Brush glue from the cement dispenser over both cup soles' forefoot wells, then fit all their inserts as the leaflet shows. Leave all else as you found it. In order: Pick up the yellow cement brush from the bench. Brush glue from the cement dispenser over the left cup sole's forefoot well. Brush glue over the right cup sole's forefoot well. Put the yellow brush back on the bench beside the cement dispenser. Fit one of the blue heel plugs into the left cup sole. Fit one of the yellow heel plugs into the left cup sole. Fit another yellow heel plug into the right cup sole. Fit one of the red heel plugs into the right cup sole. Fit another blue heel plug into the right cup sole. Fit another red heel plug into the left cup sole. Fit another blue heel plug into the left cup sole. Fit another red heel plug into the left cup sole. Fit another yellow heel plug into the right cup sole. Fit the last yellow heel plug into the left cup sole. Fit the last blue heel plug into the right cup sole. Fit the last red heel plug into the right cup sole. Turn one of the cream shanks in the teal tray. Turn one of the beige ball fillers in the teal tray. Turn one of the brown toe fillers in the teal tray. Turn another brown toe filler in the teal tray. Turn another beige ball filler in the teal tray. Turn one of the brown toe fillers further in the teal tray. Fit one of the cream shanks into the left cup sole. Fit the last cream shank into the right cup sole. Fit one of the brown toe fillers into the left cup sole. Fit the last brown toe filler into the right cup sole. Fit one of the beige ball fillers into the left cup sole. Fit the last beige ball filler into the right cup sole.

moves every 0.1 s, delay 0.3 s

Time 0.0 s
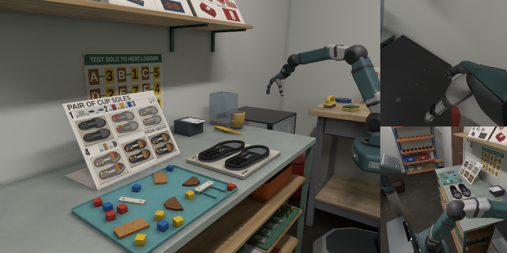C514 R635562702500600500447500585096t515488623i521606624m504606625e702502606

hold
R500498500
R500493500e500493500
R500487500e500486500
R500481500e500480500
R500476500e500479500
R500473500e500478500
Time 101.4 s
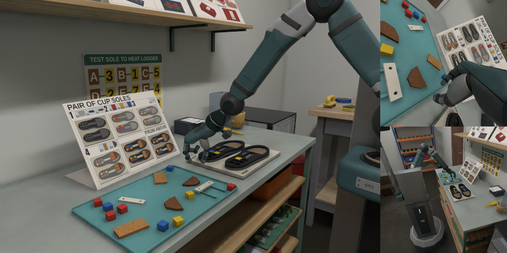C514 R503588477502597524401498514016t515525624i515569625m507543574e584469439

R444501459504486501500
R444502459504486501500
R444502459504487501500
R445502459504487501500
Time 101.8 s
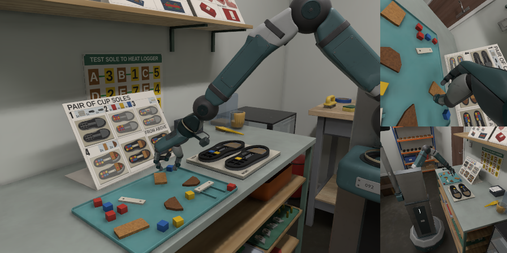C514 R480588461496596529400499491016t515524624i516569626m507543574e573476434

R445501460504487501500
R446502460504488502500t500499500
R450502463503490502500
R457503469503491502500
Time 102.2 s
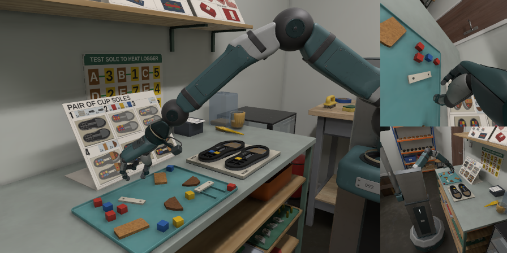C514 R457589445490594533404500472017t515525624i516570626m507543574e561486429

R472507480502494501500
R486510489501497501500
R495508495
hold
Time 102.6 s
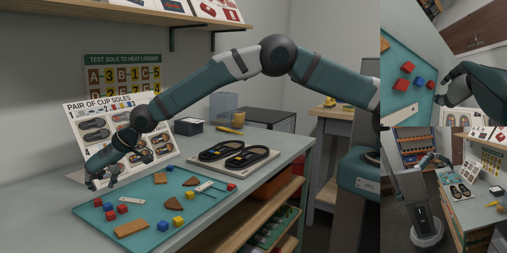C514 R437590432484592536409501459017t515524624i516570626m507543574e551501423

hold
hold
hold
hold
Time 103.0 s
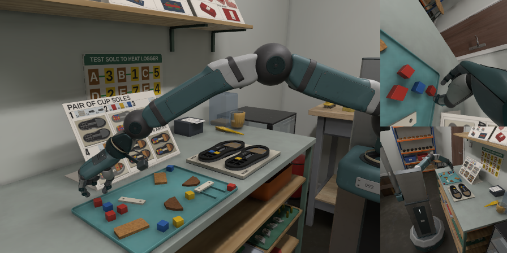C514 R435592430483592536409500458018t515524624i516570626m507543574e549506422

hold
R500506502501499501500
R501512504502499501500
R501516503
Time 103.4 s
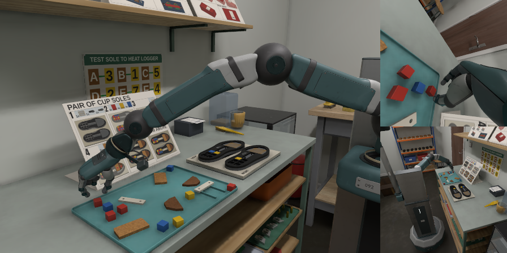C514 R435592430483592536409500458018t515524624i516570626m507543574e549506422

R500515501t500504500i500495500
R500510500
Rt500504500i500495500
Rt500504500i500496500
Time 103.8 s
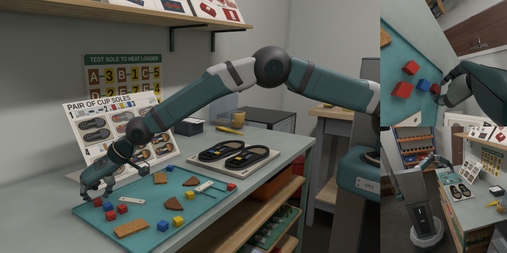C514 R435597431482591537410500457017t515524624i516570626m507543574e548508422

hold
Rt500499500
Rt500503499i500494498m500500499
Rt501508498i501490497m500500497
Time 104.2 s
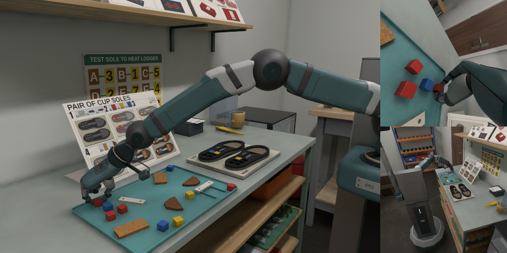C514 R435599431482591538410500457010t515529624i516564626m507543574e547509422

Rt501511497i502488496
R499500500497503499500i502490497m500500497
R499500501494507498500t501511497m500500497
R499500502489513496500m500500497
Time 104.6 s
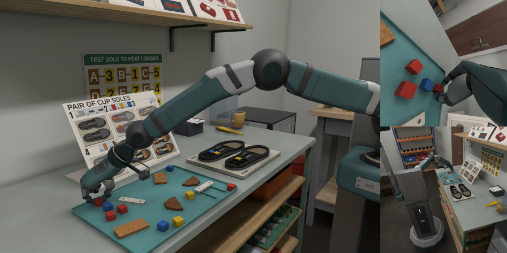C514 R435599431482591538410500457008t515529624i515561625m507543572e547509422

R499500503485517495500i501490497m500500497
R498500503484520496500m500500497
R499500503485520497500
R500500502488516498500m500500497
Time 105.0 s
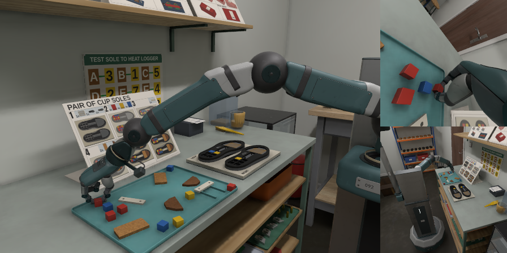C514 R435599431490595529405499469007t515530624i516561625m507543569e547511423

R500501501491512499500t501508499i501492498
Rt500502499i500497499m500500501
Rt500499500i500501500
R500501500500500500500t500497500i500503500
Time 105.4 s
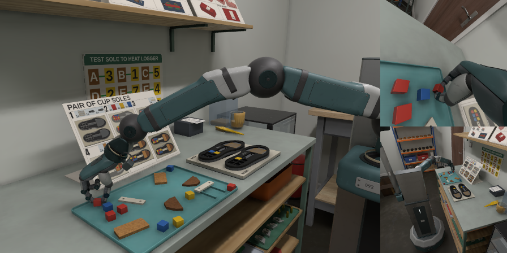C514 R435599431499599510400500495007t515530624i516561625m507544566e546514424

Rt500496500i500504500
hold
Rt500499500i500504500m500500502
Rt501500500m500499503
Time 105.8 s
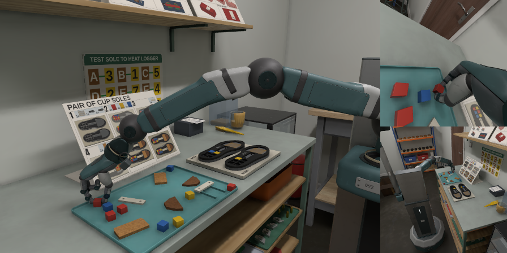C514 R435599431500600508400500498010t515528624i515563625m507544567e546514425

Rt501500500m500499504
R500499499i500501500
Rt500504500i500496500m499501504
R500499499t500503501
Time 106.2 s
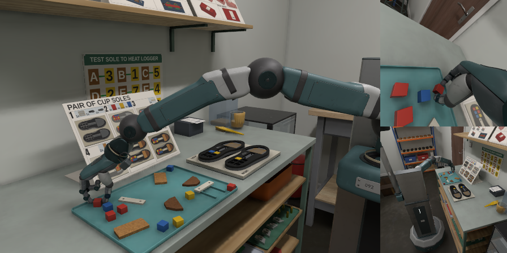C514 R435599431500600508400500498014t515526624i515568625m507543569e546514425

Rt500503501
Rt500503500i500496500
Ri500498499
Rt500507498i500493498m500500499
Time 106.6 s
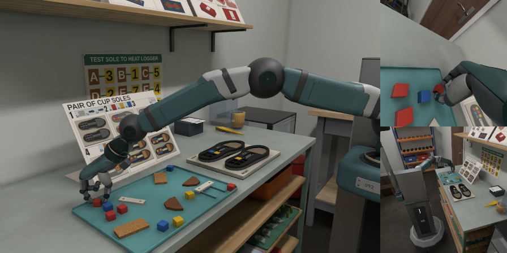C514 R435599431500600508400500498011t515528624i516565625m506543573e546514424

Rt500510497i501490497m500500497
Rt501511497i502489497
Rm500500497
Rm500500497
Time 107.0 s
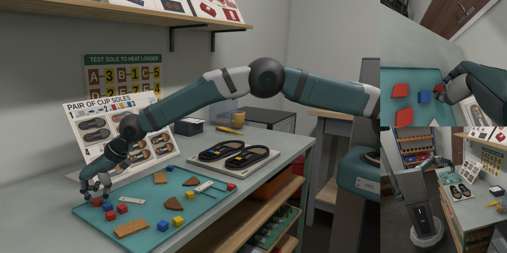C514 R435599431500600508400500498007t515531624i515563625m506544573e546514424

R500498500i501490497m500500497
R500490500m500500497
R502481501
R510472506500501500500m500500497
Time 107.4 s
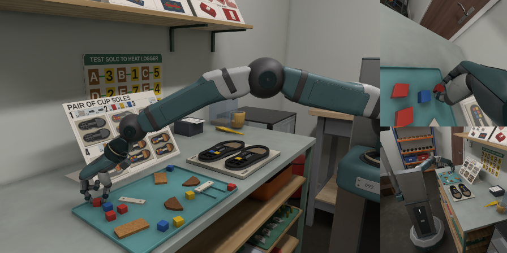C514 R435599431500600508400500498007t515531624i516562625m506544569e546514424

R520469513500502500500
R536478523500504500500m500500497
R548492531500506499500
R554499536500507499500
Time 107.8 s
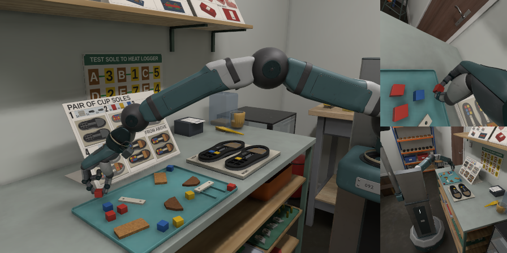C514 R437590433499600508400499499007t515531624i516562625m506544566e548508425

R556501537500508499500m500501499
R556501537500508499500
R556501537500508499500
R556501537500509499500
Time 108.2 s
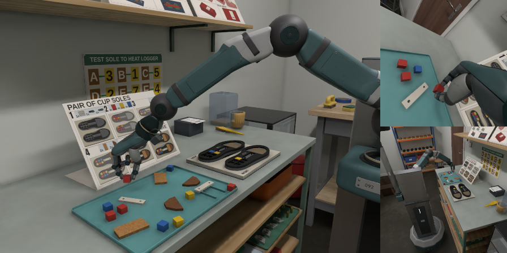C514 R457587445500600508400499507007t515531624i516562625m506544564e559490429

R556501538500509499500
R556501538500510499500
R556501539500511499500
R556501539500511499500
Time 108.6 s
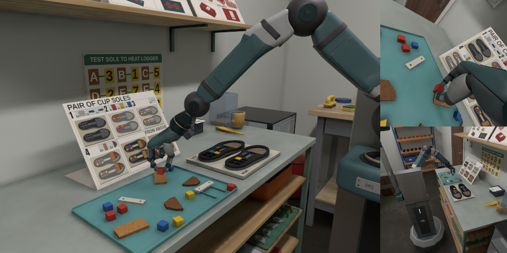C514 R480587460501600508402499520007t515531624i516562625m506545563e571477434

R556501539500512499500
R556501539500512499500
R557501539500513499500
R557501540500514499500
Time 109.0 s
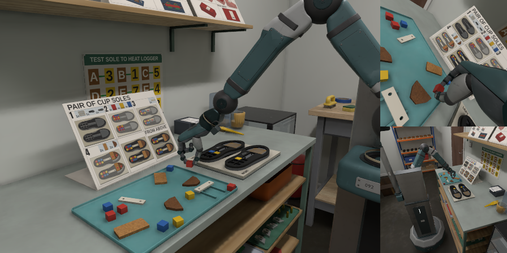C514 R503587475502600507406499535007t515531624i516562625m506545563e582470438

R556501539500514499500
R552501536500513499500
R545502531500511499500
R530506522501508499500
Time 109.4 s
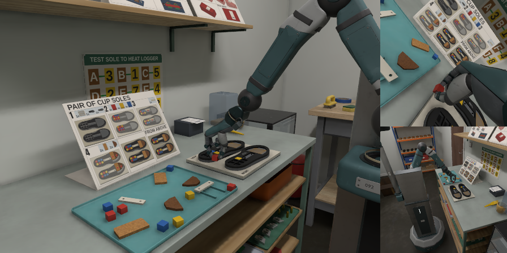C514 R526587490503600506415500552007t515531624i516562625m506545563e593465442

R516511513
hold
R502503503
hold
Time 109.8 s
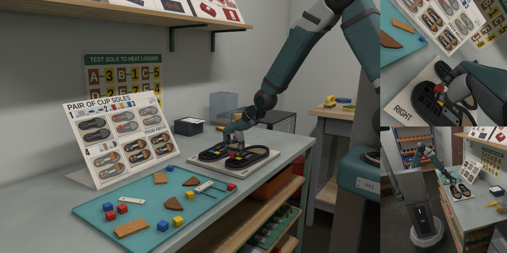C514 R541589500505600506423500563007t515531624i516562625m506545563e599464445

R501500501500501500500
hold
hold
hold
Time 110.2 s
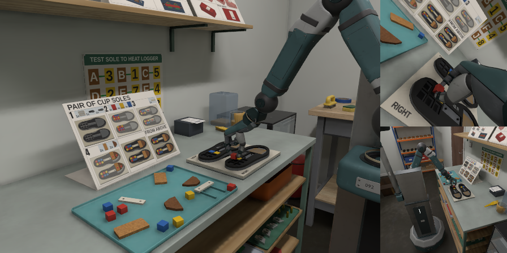C514 R542590501505600506423500564007t515531624i516562625m506545563e598465447

R501501500500501500500
R502502501499503501500
R502502501499503502500
R501502500499503502500
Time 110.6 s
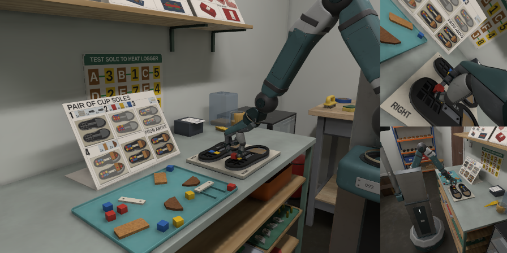C514 R542590501505600506423500564007t515531624i516562625m506545563e598465447

R501503500499502501500
R501504500
R500505500
R500506500
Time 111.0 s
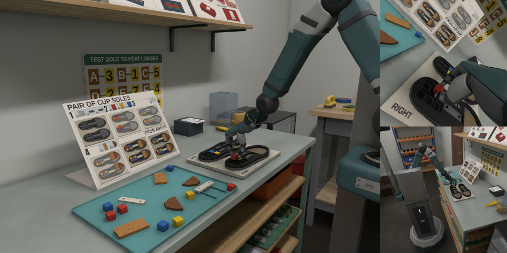C514 R543591501503600504426499567007t515531624i516562625m506545563e598465447

R500504500
hold
hold
hold
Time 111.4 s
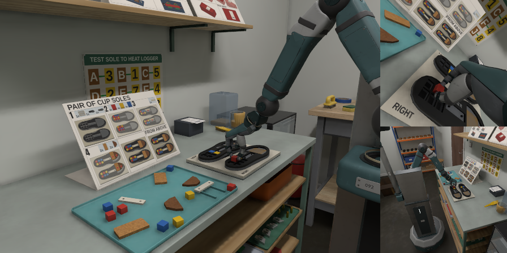C514 R543593501503600504426499568007t516531624i516562625m506545563e597466449

hold
Rt500505499i500495499
Rt500501500i500499500
Rt500498500i500502500
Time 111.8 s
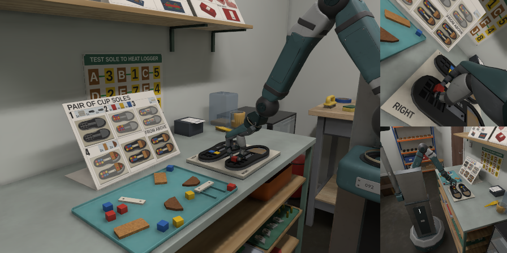C514 R543594501503600504426500568007t516531624i516562625m506545563e597466449

R500499500t500496500i500504500
R499490500
R496482497500498500500i500502500m500500501
R481483484503490499500t500498500i500502500m500499505
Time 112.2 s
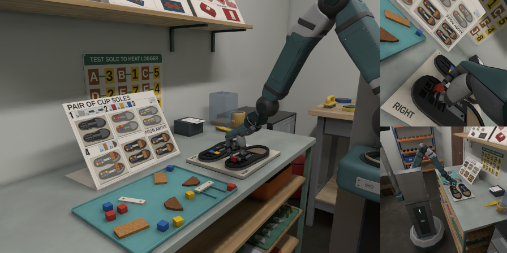C514 R543594501503600504426500568010t516529624i515564625m506545563e597466449

R463491470506481498500m500500506
R451497461507476498500i500502500
R447500457508475498500t500499500m500501504
R445501455508474499500m500500502
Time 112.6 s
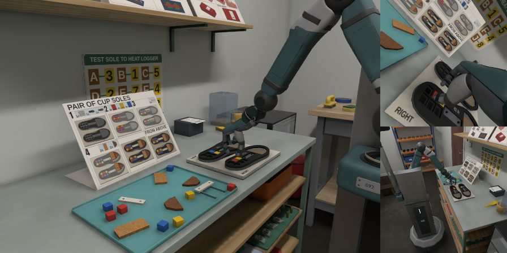C514 R538588497503600507420498560014t515526624i515567625m506544566e599464445

R444502453509475499500t500499500m500500502
R444502453509475500500m500500502
R445502453509476500500i500501500m500500502
R445502453509477501500m500500502
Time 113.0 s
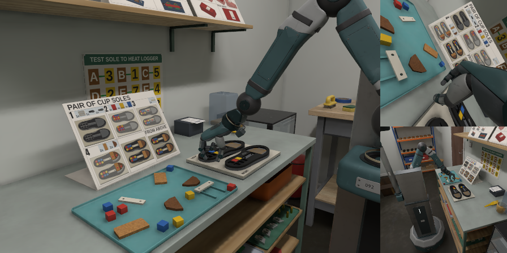C514 R516588481502598520404496527016t515525624i515569625m506544570e591466440

R445502453509478502500
R445502453509479502500m500500502
R446502453509479502500
R446502453510480502500m500499501
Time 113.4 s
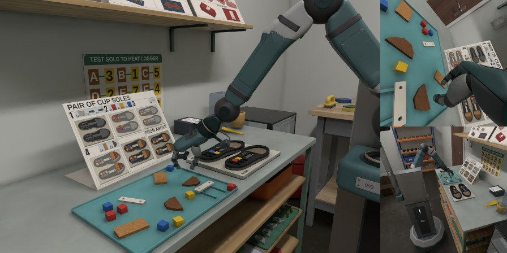C514 R494588463493594533400495493017t515525624i516570625m506544573e580470435

R447502453510481503500t500499500
R447502454510482503500
R448502455510483503500
R452502458509484504500
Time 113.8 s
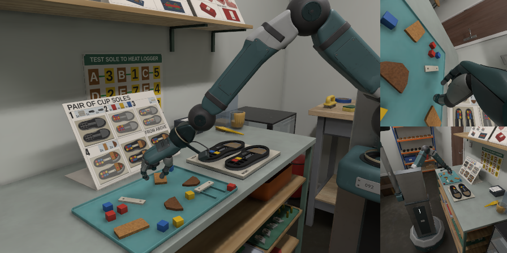C514 R471589445480589542407496464017t515525624i516570625m506544574e569478428

R459503463508487504500
R472507475505491503500
R486511486
R495509494
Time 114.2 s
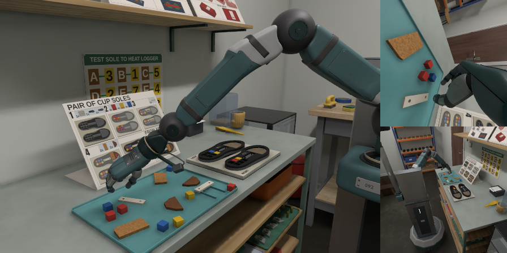C514 R450589429466582547418499443018t515524624i516570625m506543574e559488421

hold
hold
hold
hold
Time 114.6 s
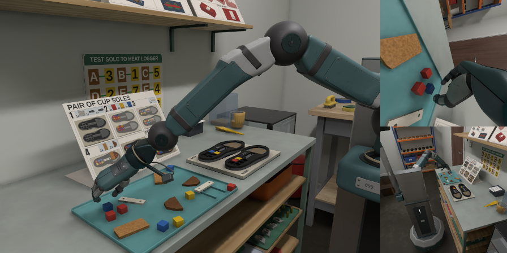C514 R444593424463580547421500438018t515524624i516570625m506543574e555494418

R500500500501499500500
hold
R500500500500500500500
hold
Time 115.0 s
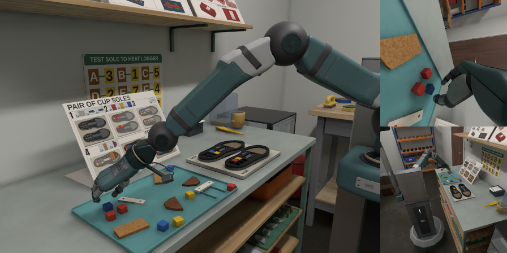C514 R444593423462580547421500438018t515524624i516570625m506543574e554495418

hold
R500504502497503498500
R500509504495505497500
R500515503
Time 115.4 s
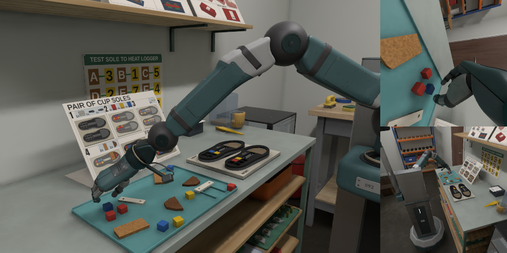C514 R444593423462579548422500438018t515524624i516570625m506543574e554495418

R500516501499501499500t500504500i500496500
R500511500
Rt500504500
Rt500504500i500496500
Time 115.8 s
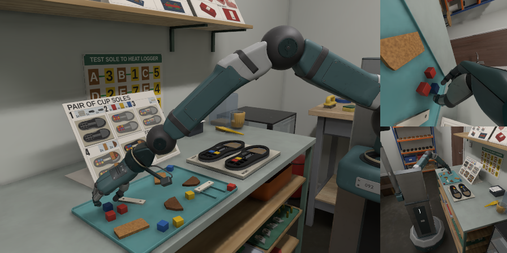C514 R444597424467583546419500442017t515524624i516570625m506543574e553497419

hold
Rt500499500i499500500
Rt500504499i500496499m500500499
Rt501509498i501492498m500500497
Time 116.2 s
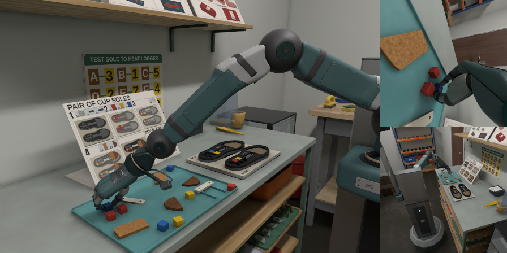C514 R444599424467583546419500442010t515529624i516565625m506543574e552499419

R500500500499501499500t501512497i502489497
R499500500495504497500m500500497
R498500501491509494500i501490497m500500497
R498499502486515492500m500500497
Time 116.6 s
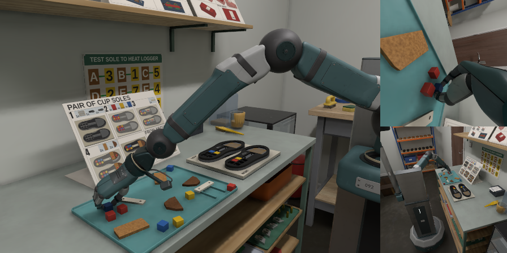C514 R444599424467583546419500442007t516531624i516563625m507543572e552499419

R497499503482520491500m500500497
R497499503480523492500m500500497
R498500503481523494500
R499500502485520496500m500500497
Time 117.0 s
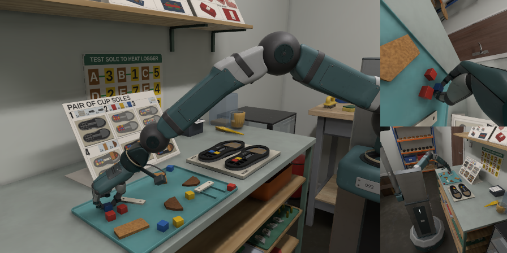C514 R444599425482591536410499456006t515532624i515563625m507543569e551500420

R499501502489515497500t501507498i501492498
R500501501494509499500t500502499i500497499m500500501
Rt500499500i500501500
R500502500500500500500t500497500i500503500
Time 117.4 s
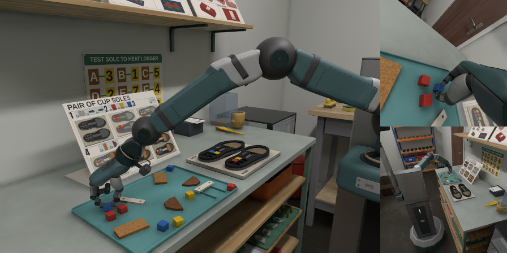C514 R444599425497599515401500485006t515532624i515563625m507544565e550503421

R500501500t500497500i500503500
hold
Rt501497500m500500502
Ri500502500m500501503
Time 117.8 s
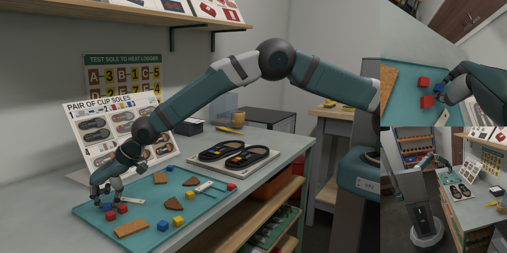C514 R444599425499599512401500490010t514529624i515565625m507544567e550503422

Rt501498501m500501504
R500499499t500498501m499501504
R500499498t500504501i500497501m499499505
R500499498t500505500
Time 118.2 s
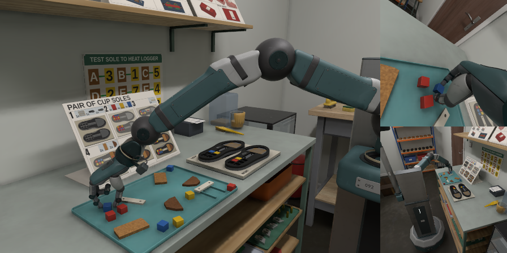C514 R444599425499599512401500490014t515527624i515568625m507544569e550503422

Rt500506500i500496500
Rt500502499i500497499
Rt500506498i500493498m500500499
Rt501510497i501490497m500500497
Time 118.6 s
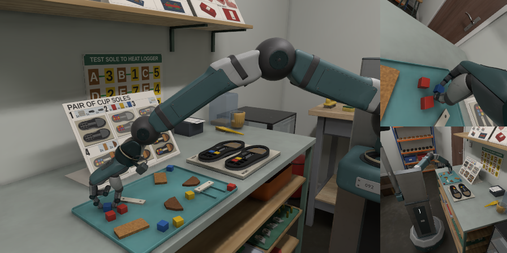C514 R444599424499599512401500489010t515529625i515566626m506543574e550503421

Rt501512497i502488497
Rm500500497
R500498500m500500497
R500490500m500500497
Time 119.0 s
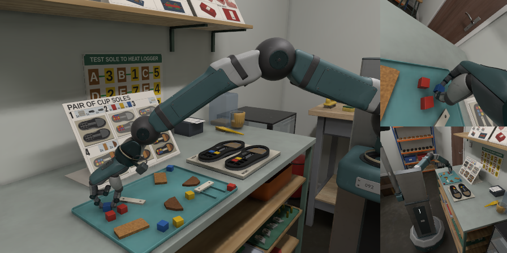C514 R444599424499599512401500489006t515532624i515563625m506543572e550503421

R502480501m500500497
R511472507500501500500
R522470515500503500500m500500497
R536479526500505500500
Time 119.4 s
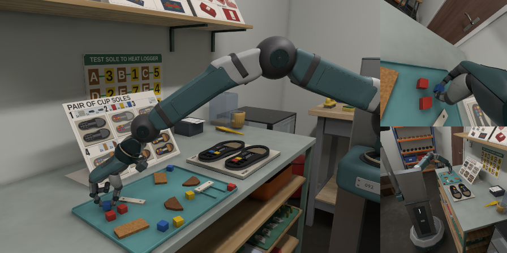C514 R444596424499599512401500489006t515532624i516563625m506543569e550502421

R548492535500507499500m500500497
R554499540500508499500
R555500541500508499500
R556501540500509499500m500501499
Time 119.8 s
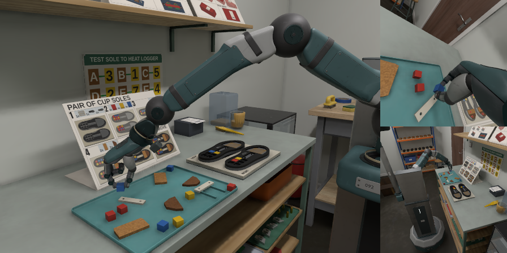C514 R455587432499599512400499494006t515532624i516563625m506543566e558490424

R556501541500509499500
R555501542500510499500
R555501542500511499500
R555501542500511499500
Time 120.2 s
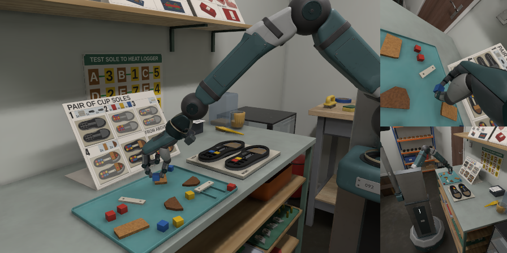C514 R478587448500599511400499507006t515532624i516563625m506544564e570477429

R556501543500512499500
R556501543500513499500
R556501543500513499500
R556500543501514499500
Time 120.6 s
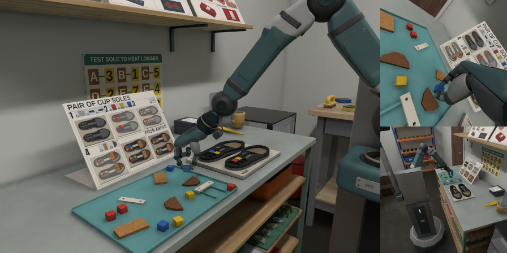C514 R501587465502599511403500522006t515532624i516563625m506544563e582469434

R556500544501515499500
R557501543500515499500
R556501543500516499500
R553501540501515499500
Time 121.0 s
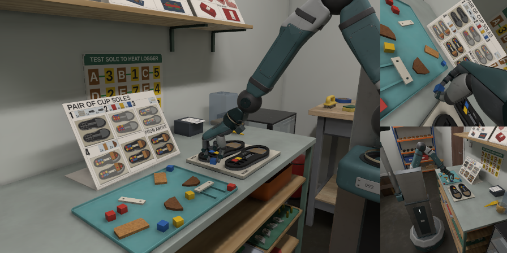C514 R524587481504599510409500541006t515532624i516563625m506544563e592464438

R546502535501513499500
R531506524501509499500
R517510514
R507508507500502499500
